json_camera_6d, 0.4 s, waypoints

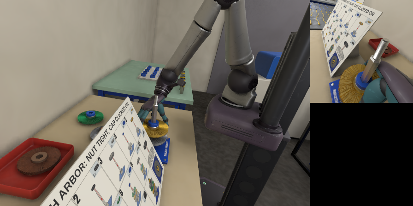R -1 99 688, 10 99 10, -82 14 -56, 96, tips 15 -14 121, 21 120 115, 3 120 117, -13 115 117, -27 109 99. Base. Camera 478, 11 -90 -41
{"arm": {"position": [-0.001, 0.099, 0.688], "rotation": [0.571, 0.028, -0.821, -0.815, 0.137, -0.562], "gripper": 0.096, "thumb": [0.015, -0.014, 0.121], "index": [0.021, 0.120, 0.115], "middle": [0.003, 0.120, 0.117], "ring": [-0.013, 0.115, 0.117], "little": [-0.027, 0.109, 0.099]}, "base": [0.000, 0.000, 0.000]}

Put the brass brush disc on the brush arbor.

{"arm": {"position": [0.002, 0.076, 0.678], "rotation": [0.571, 0.029, -0.821, -0.815, 0.138, -0.562], "gripper": 0.096, "thumb": [0.015, -0.029, 0.114], "index": [0.021, 0.125, 0.111], "middle": [0.004, 0.125, 0.113], "ring": [-0.013, 0.126, 0.110], "little": [-0.029, 0.121, 0.088]}, "base": [0.000, 0.000, 0.000]}
